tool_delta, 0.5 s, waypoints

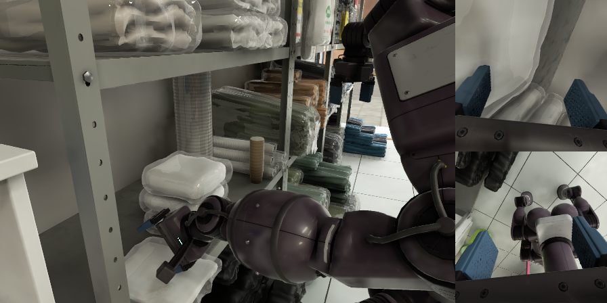R 358 160 910, 0 100 0, 95 0 32, 94. L -143 399 546, -73 58 35, -53 -81 24, 93. Camera 474, 0 33 94, 100 1 0

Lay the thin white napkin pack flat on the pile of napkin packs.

R500500500 L505489440487496503494
